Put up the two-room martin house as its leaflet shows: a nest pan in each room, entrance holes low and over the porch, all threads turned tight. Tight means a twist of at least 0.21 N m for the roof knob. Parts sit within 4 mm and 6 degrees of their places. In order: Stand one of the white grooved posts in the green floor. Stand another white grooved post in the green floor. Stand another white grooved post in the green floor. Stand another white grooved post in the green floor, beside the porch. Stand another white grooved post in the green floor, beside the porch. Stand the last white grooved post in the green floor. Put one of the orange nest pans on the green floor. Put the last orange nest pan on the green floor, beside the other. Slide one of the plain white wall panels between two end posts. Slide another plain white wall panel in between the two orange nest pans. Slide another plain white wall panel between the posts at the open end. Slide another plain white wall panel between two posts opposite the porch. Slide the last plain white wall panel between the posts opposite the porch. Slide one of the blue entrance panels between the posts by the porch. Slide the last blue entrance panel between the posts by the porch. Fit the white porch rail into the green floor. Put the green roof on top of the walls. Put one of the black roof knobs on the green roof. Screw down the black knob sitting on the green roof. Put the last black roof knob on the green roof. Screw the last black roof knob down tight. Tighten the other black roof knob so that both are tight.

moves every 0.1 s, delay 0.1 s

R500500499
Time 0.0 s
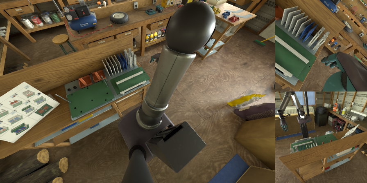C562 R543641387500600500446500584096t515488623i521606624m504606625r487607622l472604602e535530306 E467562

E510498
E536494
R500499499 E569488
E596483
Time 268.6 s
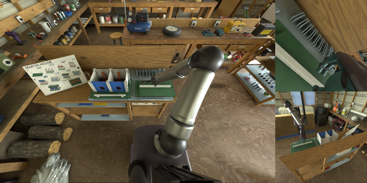C556 R550675392526596505499495600030t515524624i524569625m507569625r490540566l479539560e569554321 E500556

hold
hold
hold
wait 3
R499500499
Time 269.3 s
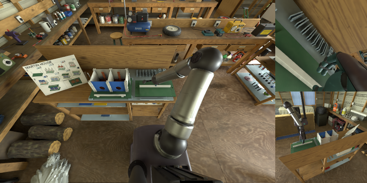C556 R551677395526596505499495600030t515524624i524569625m507569625r490540566l479539560e570555322 E500556

hold
hold
hold
R500505499
R500512500
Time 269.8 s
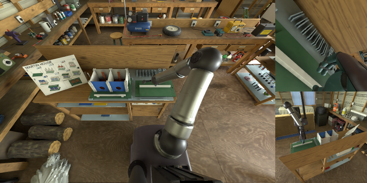C556 R551677395526596505499495600030t515524624i524569625m507569625r490540566l479539560e570555322 E500556

R500518500
R500519500
R500519499
R500517499
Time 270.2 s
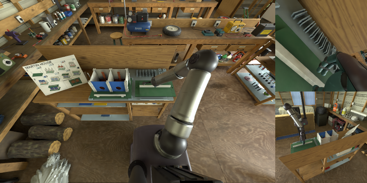C556 R551682395526596505499495600030t515524624i524569625m507569625r490540566l479539560e571560325 E500556

R500511499
R501505499
hold
hold
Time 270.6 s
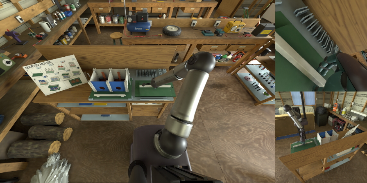C556 R551687395526596505499495600030t515524624i524569625m507569625r490540566l479539560e572563328 E500556

R500500499
Rt500505500i500496500m500495500
hold
Rt500505500i500496500m500495500
Rt500504500i500496500m500495500
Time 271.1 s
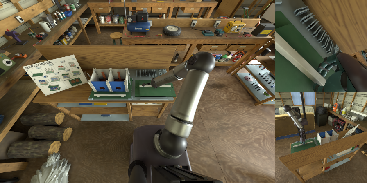C556 R551687395526596505499495600024t515527624i524566625m507566625r490540566l479539560e572564328 E500556

Rt500504500i500496500m500495500
Rt500504500i500496500m500495500
Rt500499500i500496500m500499500
Ri500496500
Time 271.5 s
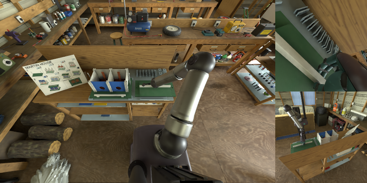C556 R551687395526596505499495600016t515531625i524562625m507561626r490540566l479539560e572564328 E500556

Rt500507498i500499499m499496498
Rt501517496i499495498m499492497r500500498l500501498
Rt502524492i498490496m499488495r500500497l501500497
Rt502524491i498489496m499487494r500500497l501500497
Rt502524491i498488496r500500497l501500497
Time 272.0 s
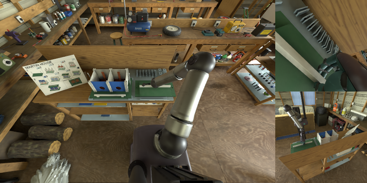C556 R551687395526596505499495600013t515533624i524560625m506560625r490540563l479539557e572564328 E500556

Ri498489496r500500497
Rr500500497l500500498
Rr500501497l500500498
hold
Rr500501498l500501498
hold
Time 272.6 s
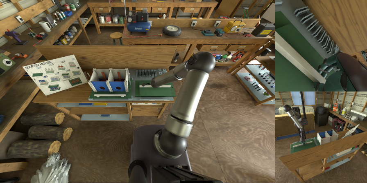C556 R551687395526596505499495600012t515533624i523560625m506560625r490541558l479540553e573564328 E500556

hold
Rr500501499l500501499
R502499500
hold
Rr499501499l500501499
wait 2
Rl501499503
Rr500501500
Rl501499503
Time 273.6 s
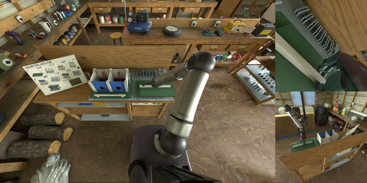C556 R551687395526597505499495600012t515532624i523560625m506560625r489543556l478542551e573564328 E500556

Rl501499502
Rl502499502
Rl502499502
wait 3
R502491499
R502482499
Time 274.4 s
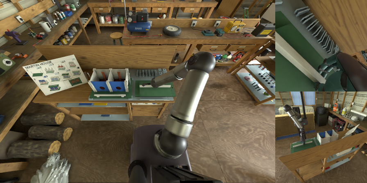C556 R551687395526597505499495600012t515532624i523560625m506560625r490543556l480539556e573564328 E500556

R501474499
R499472499
R499478499
hold
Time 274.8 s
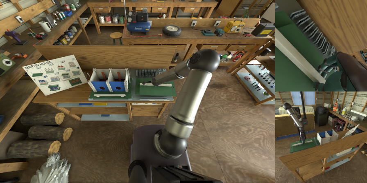C556 R551680395526596505499495600012t515532625i523560625m506560625r490543556l480539556e571558324 E500556

hold
hold
R500485499
R500471499
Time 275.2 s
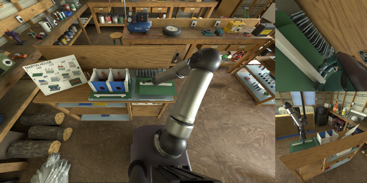C556 R551678395526596505499495600012t516532625i523560625m506560625r490543556l480539556e570556322 E500556

R500453499
R500442498
R500434499
R499432499499499500500
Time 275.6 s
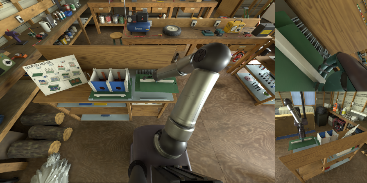C556 R551666395526596505499495600012t516532625i523560625m506559625r490543556l480539556e566547314 E500556

R495432500e492474459
R490433500e496480464
R478439500e496486473
R465447501e492491483
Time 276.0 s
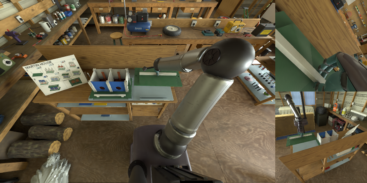C556 R549640395526596505499495600012t515532625i523560625m506559625r490543556l480539556e562537300 E500556

R451461502e489497497
R442473503500499499500
R437485504
R435492504
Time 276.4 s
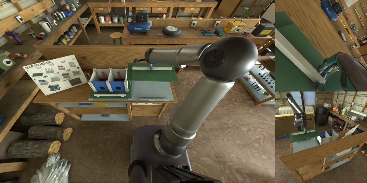C556 R532627396526596505498496600012t516532625i523560625m506559625r490543556l480539556e559535296 E500556

R435496504
R434498503499500500500e478515530
R434498503e476517531
R435498503500499500500e473518531
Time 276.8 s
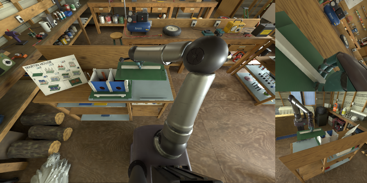C556 R509627398527596504498496600012t516532625i523560625m506559625r490543556l480539556e551538305 E500556

R435497503e469519529
R435497503
R435497503
R435498504500499500500
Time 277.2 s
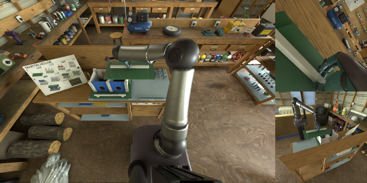C556 R486627400527596504497496600012t516532625i523560625m506559625r490543556l480539556e542544315 E500556

R435499503
R435500503e454532521
R436503503
R437505503500500500500
